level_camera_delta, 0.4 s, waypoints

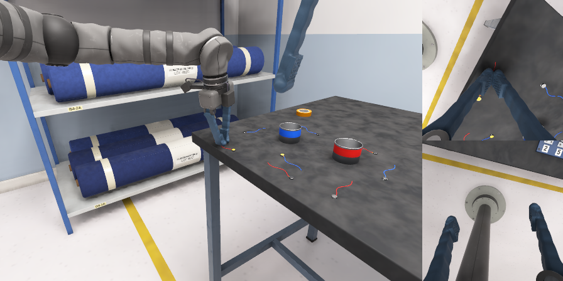R 138 55 243, 0 100 0, 82 0 -57, 124. L 23 293 658, 9 99 11, 60 -14 79, 0. Camera 305, -1 41 91, 100 3 0

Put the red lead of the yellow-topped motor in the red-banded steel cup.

R500500500 L427499611500499501501
